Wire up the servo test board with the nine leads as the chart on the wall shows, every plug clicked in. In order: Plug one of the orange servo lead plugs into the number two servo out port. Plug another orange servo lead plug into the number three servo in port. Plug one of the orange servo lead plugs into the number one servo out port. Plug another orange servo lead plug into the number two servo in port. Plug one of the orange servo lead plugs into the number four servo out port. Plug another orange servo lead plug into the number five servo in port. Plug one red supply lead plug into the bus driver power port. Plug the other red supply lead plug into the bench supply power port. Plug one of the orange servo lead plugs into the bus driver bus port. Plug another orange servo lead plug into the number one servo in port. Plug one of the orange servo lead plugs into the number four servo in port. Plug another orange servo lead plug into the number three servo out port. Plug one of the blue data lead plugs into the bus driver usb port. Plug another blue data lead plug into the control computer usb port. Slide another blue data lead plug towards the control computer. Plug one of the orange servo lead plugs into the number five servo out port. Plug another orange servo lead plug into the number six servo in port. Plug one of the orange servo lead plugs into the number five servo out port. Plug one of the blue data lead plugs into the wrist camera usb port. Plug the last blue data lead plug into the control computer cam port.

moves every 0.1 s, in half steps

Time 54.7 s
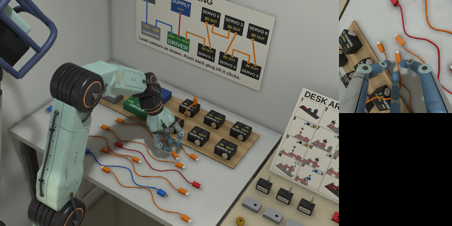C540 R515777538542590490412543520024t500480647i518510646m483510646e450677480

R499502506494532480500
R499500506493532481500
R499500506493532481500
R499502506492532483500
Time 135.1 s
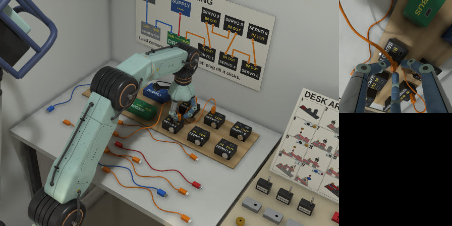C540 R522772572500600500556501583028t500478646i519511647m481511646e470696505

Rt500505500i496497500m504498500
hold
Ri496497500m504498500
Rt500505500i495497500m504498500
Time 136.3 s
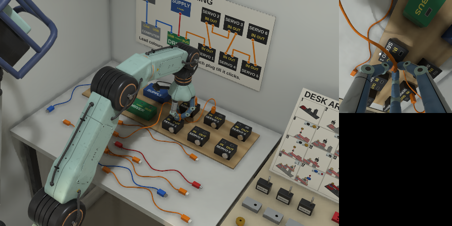C540 R522772572500600500556501583008t500485646i506508645m491506645e470696505

Ri482488488m516490489
Rt500515492i491487492
Rt500516492i492487492
hold
Ri493486493
hold
R498498499
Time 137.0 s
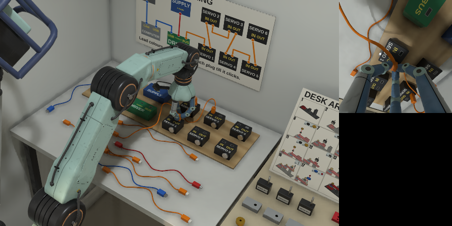C540 R522772572500600500556501583007t500485646i504507645m491506645e470696505

Rt499517491i492484491m516489488
Rt499519489i489483489m518487486
Rt499521488i487481487m520486484
Rt499522487i486480486m521486483
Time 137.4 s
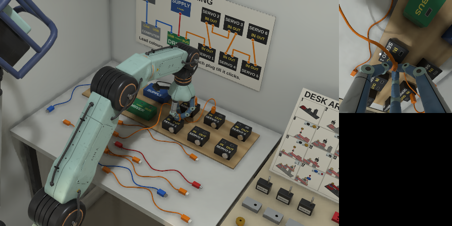C540 R522772572500600500556500583007t500485646i504507645m491505645e470695505

R500498500t499522487i487480486
Rt499523487m521486484
R503500499t499522487
R503504499
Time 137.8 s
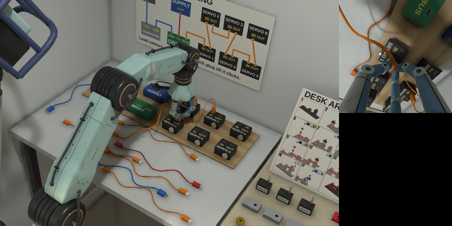C540 R522772572500600500556500583006t500485646i505507645m491505645e470696505

R503508499t499522487i488480487m520486485
R503510499t499522487i488479487
R502512501t499522487
R500514500t499522487i489479487m519487485
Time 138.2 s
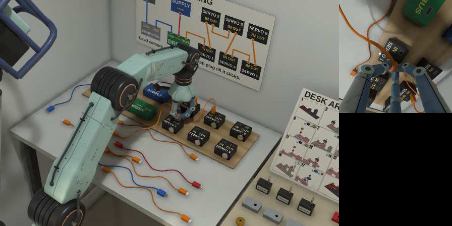C540 R522772572500600500556500583006t500485646i505507644m491505645e471696505

R500516500t499523487
Rt499523486
Rt498523487i490479488
Rt498523487
Rt498523487i491478488m519487486
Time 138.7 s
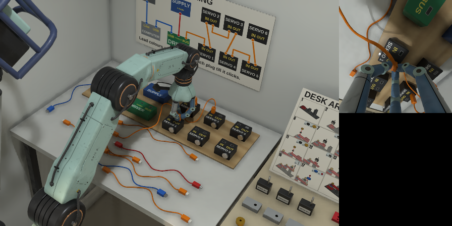C540 R522773572500600500556500583006t500485646i505507644m491505645e471696505

R501510498t498523487
R501506498t498523486
R503502499500502500500t498523486
R504500498500506500500t498523486i492477488
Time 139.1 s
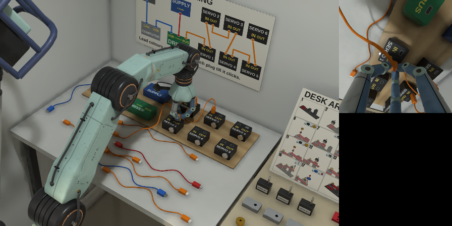C540 R523772572500600500557500582006t500485646i505506645m492505645e471696505

R504498498500510500500t498523486m518488486
R504498498500512500500t498523486
R504500498500508500500t498523486
R501504498t498524486m517488487
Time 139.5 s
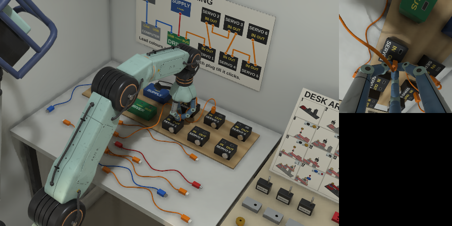C540 R523772572499600500563500578005t500485646i507506645m493503644e471696505

R500506500t498524486i490477487m516490488
R500512500t498524485
R500514500t498524485
Rt498524486
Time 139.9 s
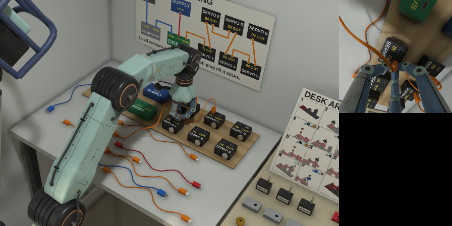C540 R523773572500600501563500578005t500485646i507506645m493503644e471696505

Rt498523486m516490489
Rt498523486
Rt498524486
R501510498t499513494i494489494m508495495
R500508500t500501500i499500500m501500500
R500506500t500498500i502501500m498501500
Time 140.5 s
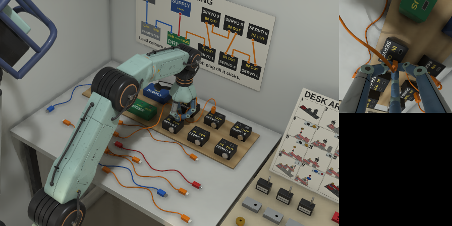C540 R523773572499600500563500578007t500484646i507507645m492504645e471696505

R497504501t500496500i504502500m497502500
R496500502498498499500t500493499i510504500m492505500
R496496502500492500500t500493500i512504501m490507502
R497496501500490500500t500497500i510503501
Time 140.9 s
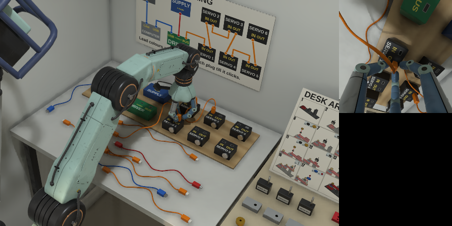C540 R523773572499600500560500580025t500477646i516511645m484509645e471696505

R498496499500488500500t500500501i505501502
R497498501500490500500i501500501
R497498501
R500498500
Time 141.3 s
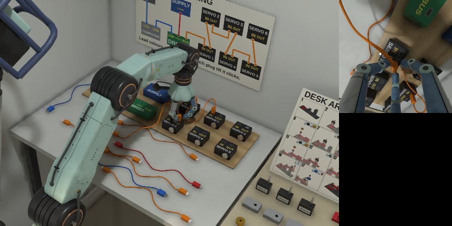C540 R522772572500600500556500583029t500478647i519512647m481511646e470695505

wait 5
R500502500
hold
hold
hold
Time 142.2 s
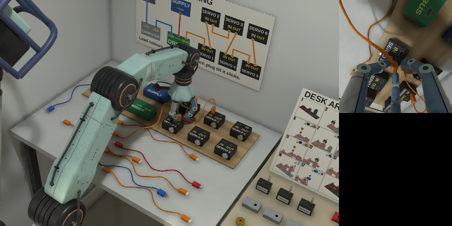C540 R522772572500600500556500583028t500478647i519511647m481511646e470696505

R500496500t500496500i503502500m497502501
R500490500
R500482500i503501500m497502500
R500476500
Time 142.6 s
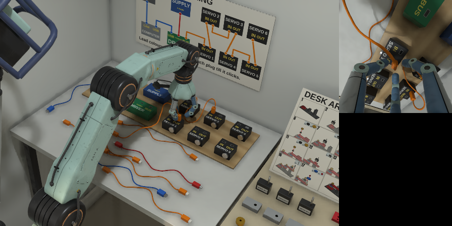C540 R522769572500600500556500583035t500474647i522513647m478513647e470695505

R500466500i501500500
R502460501
R505448508505500496500
R511440516511500493500
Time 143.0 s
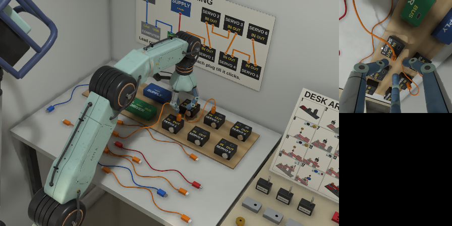C540 R523759573502600502556497583036t500474647i522513647m478513646e470694504

R524442538514500492500
R539456559515500491500
R547484573512500491500
R547510576510500492500
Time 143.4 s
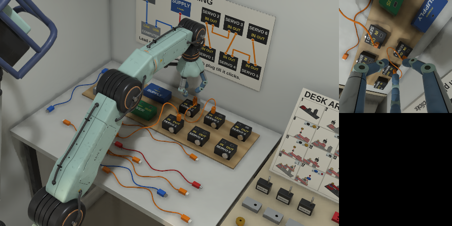C540 R531752586508599512555486582036t500474647i522513647m477513646e473700509

R540536562508500495500
R530550547
R517546527504500498500
R507534511
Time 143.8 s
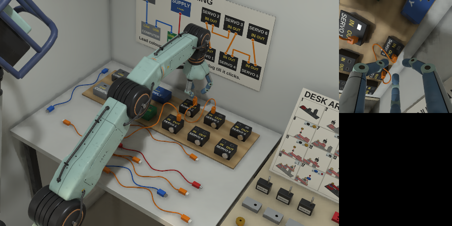C540 R537761595510598515555483582036t500474647i522513647m477513646e479713517

R501514503
hold
hold
R500500500
R500502500t500504500i497498500m503498500
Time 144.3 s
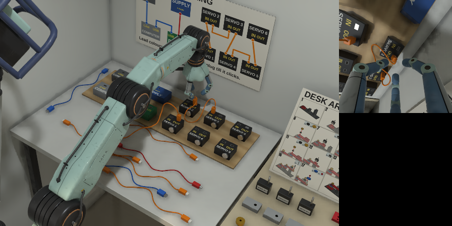C540 R537762595510598515555482582036t500474647i522513647m478513646e479712517

R502512501t500506498i493496497m506496498
R501522503t500503500i497498500m503498500
R501530505t500507498i491495497m508495497
R501530505t500499501i502501501m499501501
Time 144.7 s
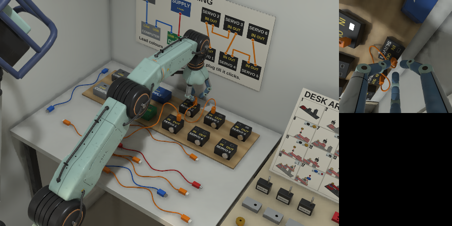C540 R537767596510598515555482582021t500481646i516509645m484509645e479713517

R502528504t500499501i502501501m499501501
R502520504t500497501
R501514503
R502510501
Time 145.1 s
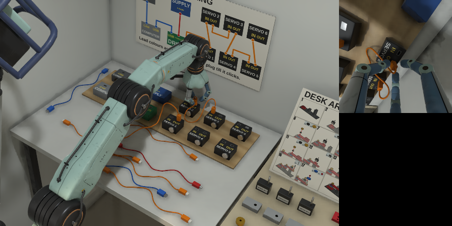C540 R538771596510598515555482582027t500478647i519511646m482511646e479714518

hold
hold
hold
Rt500505500i496498500m504498500
hold
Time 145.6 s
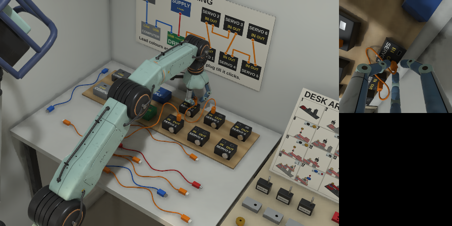C540 R538771596510598515555482582024t500480647i517510647m483510647e480714518

Rt500505500i496498500m504497500
Rt500505500i496497500m504497500
Rt500503500i496497500m504497500
Rt500499500i496497500m504498500
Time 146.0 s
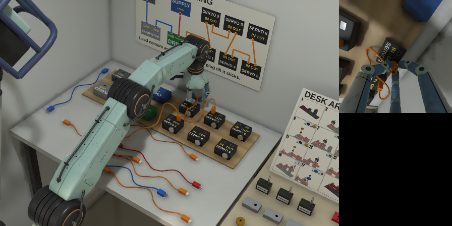C540 R538771596510598515555482582015t500484647i513507647m487507647e480714518

Ri497499500m504498500
Rt500509496i491495495m509495495
Rt500517493i482490489m517490489
Rt500521489i476486482m523487482
Rt500520489m523487483
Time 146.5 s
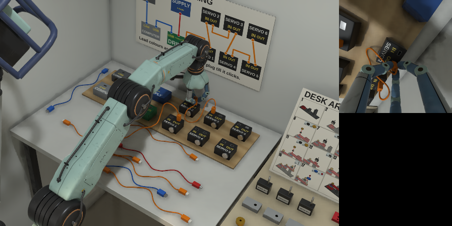C540 R538772596510598515555482582010t500486646i511507646m490507646e480714518

hold
Ri477487484
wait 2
R502500501
R503500499
R507502497
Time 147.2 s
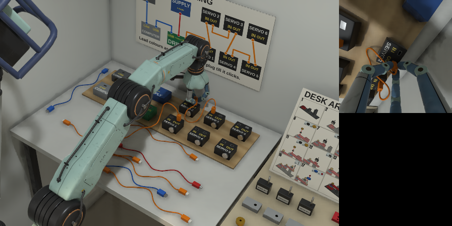C540 R538772596510598515555482582010t500486646i511507646m490507646e480714518

R508502498
R507504497
R505508499
R505510499
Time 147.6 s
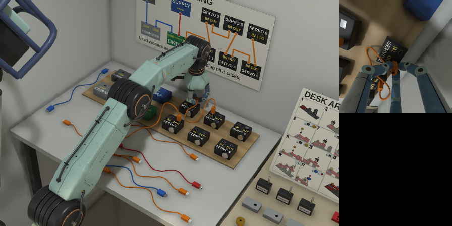C540 R539772595510598515555482582007t500487646i505509644m491507645e480714518

R505512499
R504512500
hold
hold
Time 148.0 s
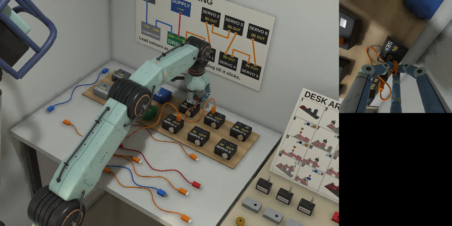C540 R539772595510598515555482581007t500487646i504509644m492507645e480714517

R502514504
R502516504
hold
hold
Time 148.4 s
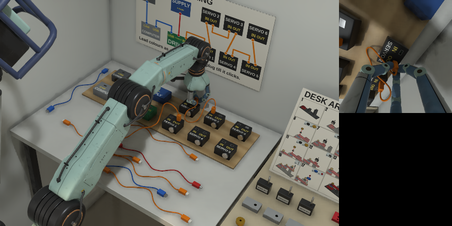C540 R539773595510598515555482581007t500487645i504509644m492507645e480714518

hold
R502508504t500516491i486488488m517487487
R502504504t500506496i497494495m507494494
R502502504t500495500i509502501m494501500
R501498503t500492501i514504503m490504502
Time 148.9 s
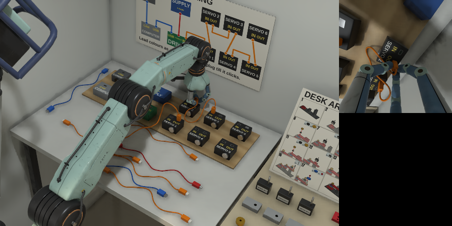C540 R539773596510598515555482582009t500485645i505509643m490507645e480714518

R499496502t500492502i515504504m489505503
R497496501t500494502i511501503m492504502
R497496501t500498501i504500501m497501501
R497496501i501499500
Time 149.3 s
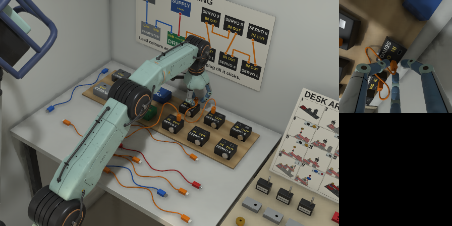C540 R538772596510598515555482582030t500477647i520511647m480511647e480714518

R500496500t500501499m501500499
Rm501500499
R500500500
hold
hold
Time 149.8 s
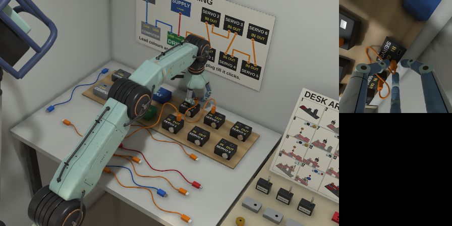C540 R538771596510598515555482582028t500478646i520511647m481511646e480714518

hold
R500496500t500498500i501501500m498501500
R499488497
R498478496
R498470496
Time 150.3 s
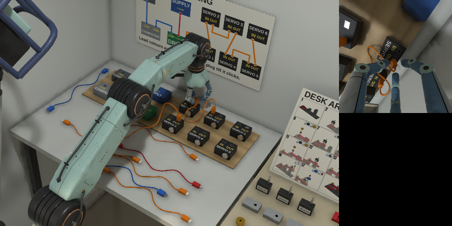C540 R538768595510598515555482582032t500476646i520512647m480512646e480713517

R496460495
R495456492
R497472493
R499490497
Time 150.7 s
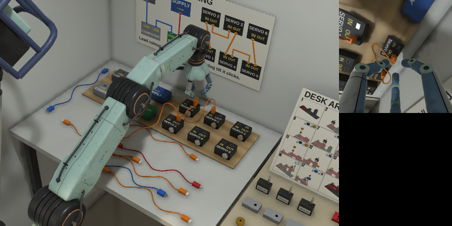C540 R537761594510598515555482582032t500476646i521512647m479512646e479712517

hold
hold
R490478494500490500500i499499499
R475456487499480502500t500505499i493496497m506496498
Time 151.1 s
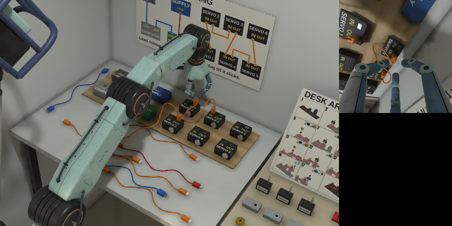C540 R537759594510598515553482583032t500476646i520512647m479512646e479711516

R459454479497472501500t500502500i499499500m502499500
R447468475497466501500t500506498i492495497m508495497
R441478471497464501500t500499501i502501501m498501501
R435486468496464502500m498501501
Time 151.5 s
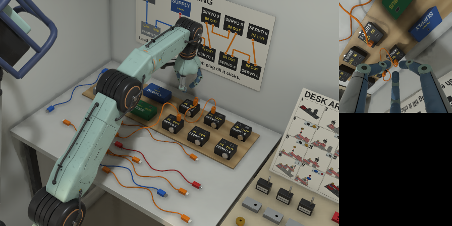C540 R526751589506599515531483594020t500480645i515508645m485509645e472700509

R434494469496464502500
R436500470496464502500
R436504470495464501500
R436506470493464500500
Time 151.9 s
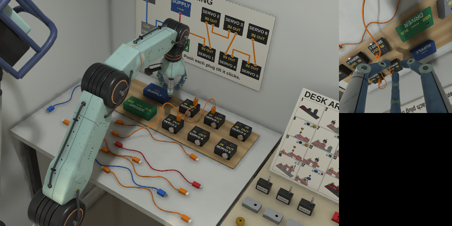C540 R512751582501599514505486599027t500478647i518511646m481511646e464690501

R435508472492464502500
R437510473490466501500
R437514473489464498500
R440516472489464498500
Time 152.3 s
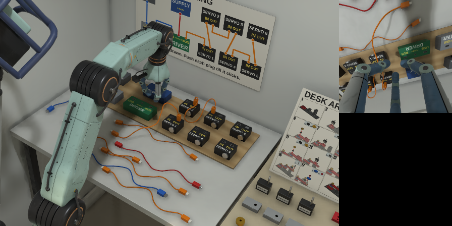C540 R497754576499600507478493597027t500478647i519511646m481511646e458685496

R440518472489466498500
R438520474489466498500
R440520475489466495500
R442522476487466494500
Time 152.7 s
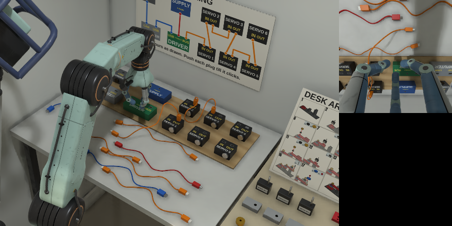C540 R484758570501600499454501589027t500478647i519511646m481511646e453681491

R443524475487468494500
R443530475488466493500
R446532477489466491500
R448534478489468491500
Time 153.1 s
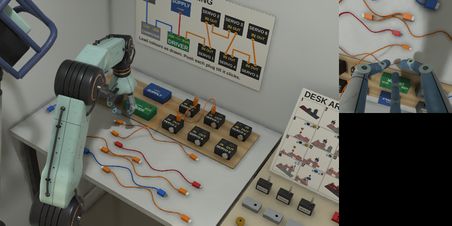C540 R472764565509599491434512574027t500478647i519511646m481511646e449680489

R453540481489468491500
R460544485491470492500
R473540491494480494500
R485530493
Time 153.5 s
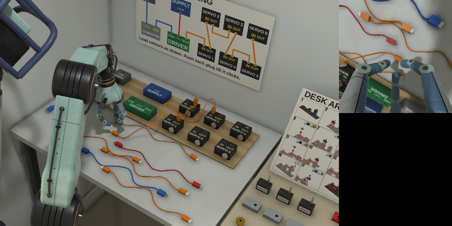C540 R464773561517598487421521558027t500478647i519511646m481511646e447679489

R495518497
hold
hold
hold
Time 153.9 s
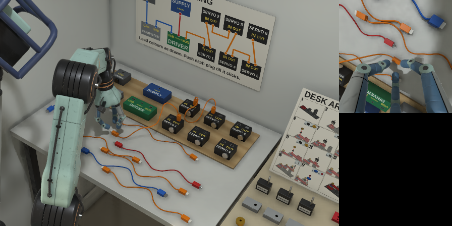C540 R464775561517598487421521558027t500478647i519511646m481511646e447680490

R507512497
R514526492
R518530490
R515528491
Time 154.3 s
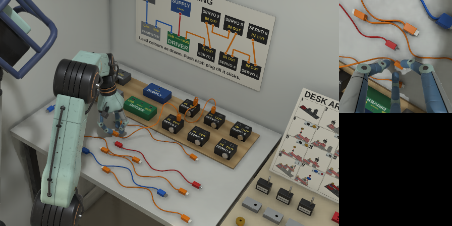C540 R466781559517598487421521558027t500478647i519511646m481511646e448680491

R508526495
R503522499
R501516498
R500508500
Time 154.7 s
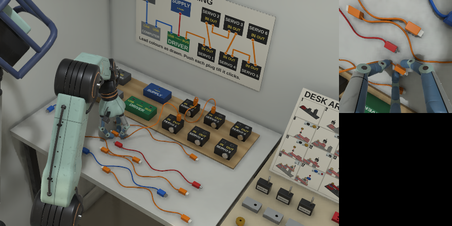C540 R467785559517598488421521558027t500478647i519511646m482510646e448681492

R500504500
hold
Ri501501501m499501501
hold
Ri492496501m508496501
hold
Ri494497501m506497501
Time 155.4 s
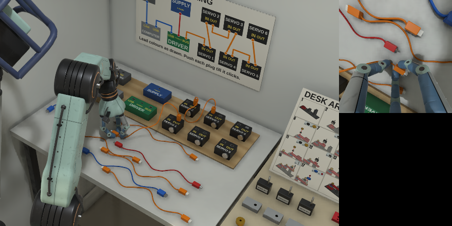C540 R467785559517598488421521558018t500478647i513507647m487507647e448681492

Ri501501502m500501502
Ri504503503m496503503
Ri506504503m495503503
Ri507504503m493503503
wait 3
R499506497510500492500
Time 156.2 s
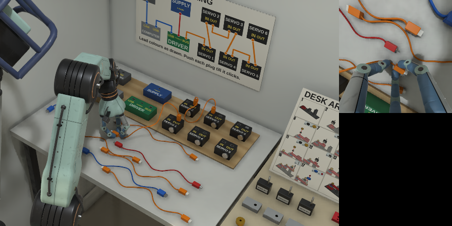C540 R467784559517598488421521558019t500478647i514507648m487507648e448681492

R499504495521500485500
R498504492526500481500m498501501
R499504495526500481500m501500501
R498504496526500481500m502499500
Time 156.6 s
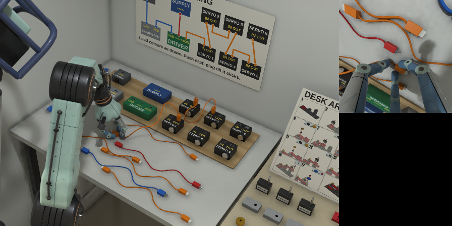C540 R467784558529596504424521561023t500478647i515507648m483508650e447677483

R498504496526498481500
R498504496526498481500
R499502495526500481500
R498502496528500482500
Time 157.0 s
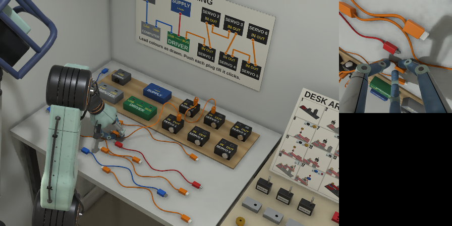C540 R467783558542588522426519565022t500478647i515507648m484508650e446675477

R498504496528500482500
R498502496526500481500
R499502497526500481500
R498500499528500482500
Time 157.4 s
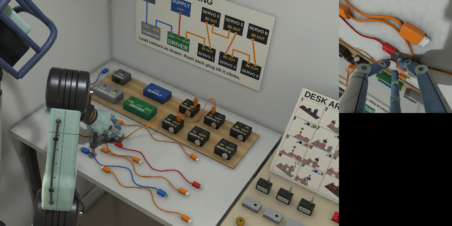C540 R467783557554575538429517568021t500478647i514507648m484508650e446675474

R498500499529500480500
R497498498529500480500
R497498498528500482500
R498496499526500481500
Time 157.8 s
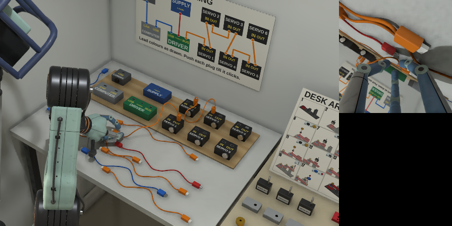C540 R466782557563559551431512571023t500478647i515508649m484508650e445675477

R499496502521500485500
R498498503512500491500
Ri501501501
Ri499500501
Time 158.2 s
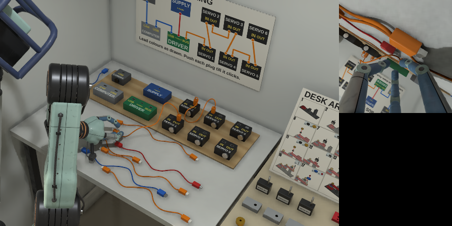C540 R466781557567549556432510572024t500478647i517509650m484508650e444676482

Ri497499501
Ri502502496m497503497
Rt500497500i507504495m495505497
Ri507504496
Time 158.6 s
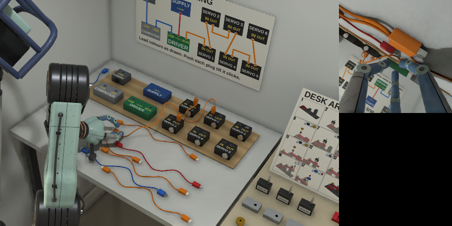C540 R466781557567549556432510572024t500477647i515509647m482510648e444676482

Ri508505499m496503499
Ri509505501
Ri509505502
Ri510505503
